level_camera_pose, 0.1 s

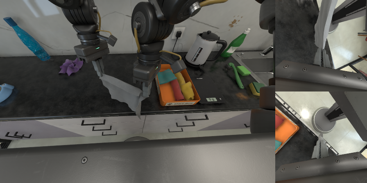R 34 288 188, 1 97 -25, -47 -22 -85, 2. L -161 289 292, 1 97 -24, -47 -21 -86, 3. Base. Head -3 56. Camera 522, 0 83 56, 100 0 0
R508572297501597475453478415002 L460572323501597476453479414003 B500500500 E500500

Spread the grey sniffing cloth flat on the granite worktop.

R514568297501596471467473410006 L461568315501596471467473409006
